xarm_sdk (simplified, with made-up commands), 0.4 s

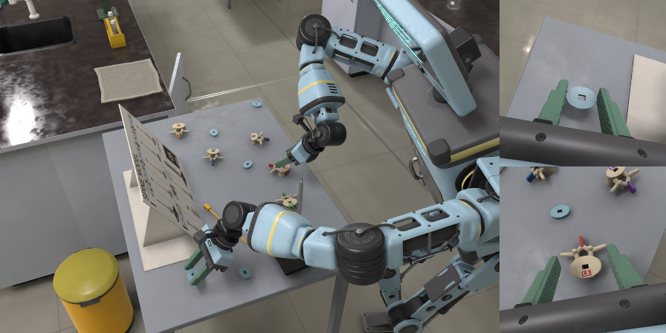R 452 -215 63, 54 -41 -74, -60 -80 1, 61. L 743 187 54, 64 20 -74, 31 -95 1, 39. Base. Camera 633 898 1057, -5 -74 -67, -100 8 -2
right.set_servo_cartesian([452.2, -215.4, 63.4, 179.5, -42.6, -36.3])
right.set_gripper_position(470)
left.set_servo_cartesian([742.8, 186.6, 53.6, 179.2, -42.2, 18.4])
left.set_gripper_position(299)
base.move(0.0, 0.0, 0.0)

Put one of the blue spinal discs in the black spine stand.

right.set_servo_cartesian([452.1, -215.2, 63.3, 179.5, -42.6, -36.3])
left.set_servo_cartesian([695.8, 173.9, 127.8, 179.7, -42.1, 18.5])
left.set_gripper_position(2)
